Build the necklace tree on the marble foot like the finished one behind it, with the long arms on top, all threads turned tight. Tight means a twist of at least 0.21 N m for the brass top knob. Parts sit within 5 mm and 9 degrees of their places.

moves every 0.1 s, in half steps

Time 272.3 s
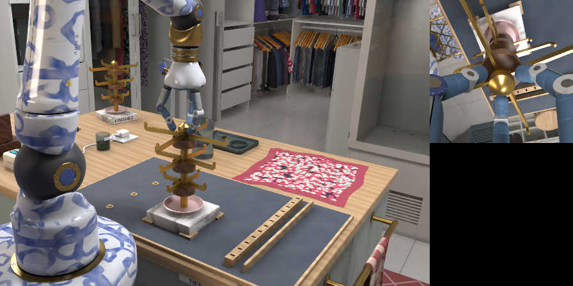C520 R487576499499600501597501525036t500474647i523513647m478513647e444489434

R500498500501390498500
R500500500500390500500
R500500500500390500500
R500500500501390498500
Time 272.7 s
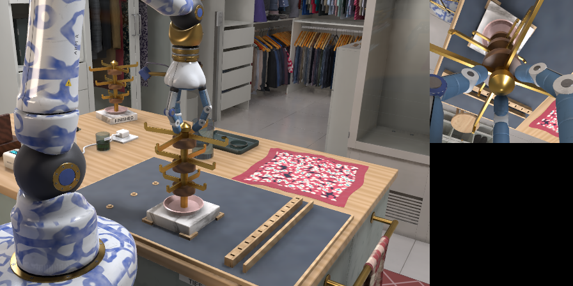C520 R487576499499600500546500589036t500474647i523513647m478513647e444489435

R500500500501392498500
R500500500500392500500
R500500500500392500500
R500500500501390498500
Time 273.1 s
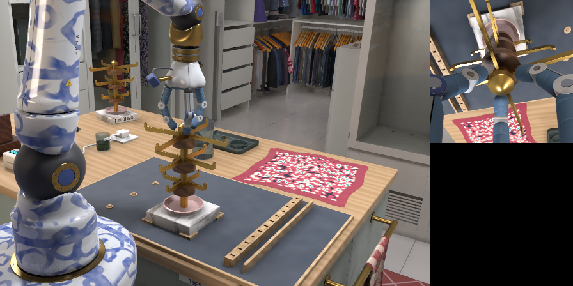C520 R487576499498600500466499594036t500474647i523513647m478513647e444489435

R500500500501390498500
R500500500501392498500
R500498500500392500500
R500498500500390500500
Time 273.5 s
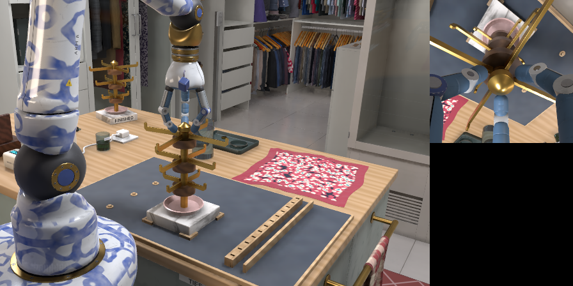C520 R487576499499600500407499538036t500474647i523513647m478513647e445489435

R500500500502390499500
R500500500502392499500
R500500500501392498500
R500500500501390498500
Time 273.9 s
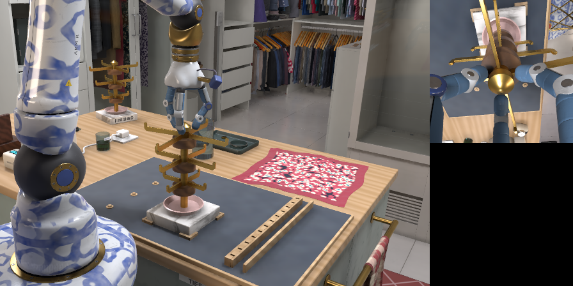C520 R487576499499600500410499457036t500474647i523513647m478513647e445489434

R500500500500416500500
R501498498500460500500
hold
hold
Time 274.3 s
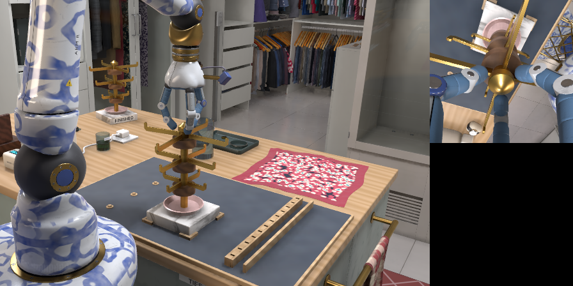C520 R487576499499600500433499426036t500474647i523513647m478513647e445489434

R500500500
Rt500505500i495498500m505497500
hold
Rt500505500i495498500m505497500
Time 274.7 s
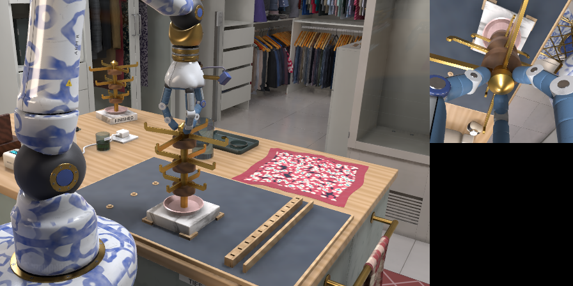C520 R487576499499600500433499426028t500478647i519511647m481510647e445489434

Ri495497500m506497500
Ri498499499m503499499
Rt500513494i485491491m516491491
Rt500524487i472484480m529484479
Rt500530481i465480471m536480470
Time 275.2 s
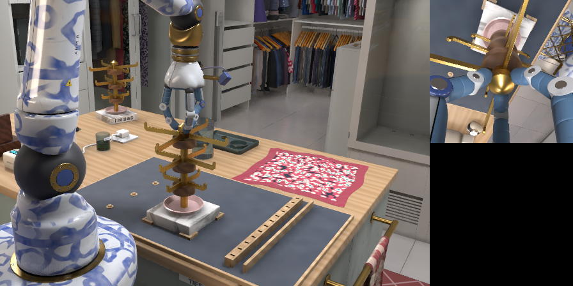C520 R487576499499600500433499426023t500481646i517510646m484509646e445489434

R500498500500524500500t500529482i465480472m535480471
R500498500500568500500t500528483i466480473
R501498498500596500500m534480472
R501498498499604502500
